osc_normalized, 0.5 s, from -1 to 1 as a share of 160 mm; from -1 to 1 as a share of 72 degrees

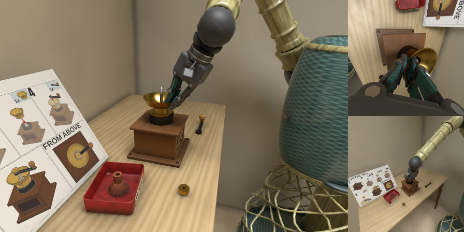R 608 183 185, 41 -23 -88, 79 -39 47, 9. Camera 559 778 388, 8 -92 -39, -99 -10 3

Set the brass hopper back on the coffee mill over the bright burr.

[0.000, -0.001, -0.006, 0.001, 0.003, -0.001, 0.43]
